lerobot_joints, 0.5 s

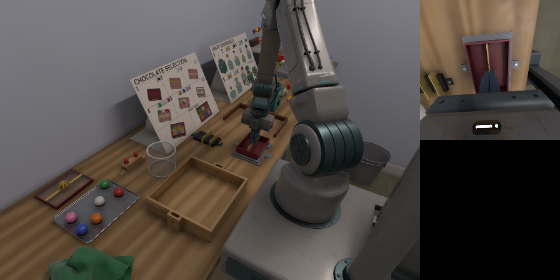R joints 43 40 -12 122 24 20 15, 312 -331 49, 1 0 -100, -100 0 -1, 1. Torso joints 593. Base. Camera 50 521 636, 39 -73 -56, -86 -50 6
{"j1.pos": 42.8, "j2.pos": 40.1, "j3.pos": -11.9, "j4.pos": 122.3, "j5.pos": 24.2, "j6.pos": 19.8, "j7.pos": 14.9, "grip.pos": 1, "t1.pos": 593.4, "forward.pos": 0.0, "left.pos": 0.0, "turn_left.pos": 0.0}

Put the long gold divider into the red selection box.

{"j1.pos": 43.8, "j2.pos": 41.9, "j3.pos": -10.7, "j4.pos": 122.0, "j5.pos": 24.8, "j6.pos": 18.1, "j7.pos": 14.2, "grip.pos": 0, "t1.pos": 593.4, "forward.pos": 0.0, "left.pos": 0.0, "turn_left.pos": 0.0}
